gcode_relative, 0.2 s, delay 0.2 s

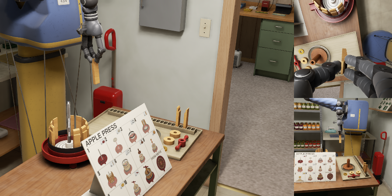R 558 -213 385, 6 7 -100, -100 4 -5, 3, tips 0 -13 176, 15 13 178, -15 12 178. Camera 1908 -1497 948, -58 72 -37, 77 64 5

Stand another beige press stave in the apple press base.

G91 G1 X2.4 Y-48.0 Z15.0 A0.8 B0.0 C-2.1 S0.0
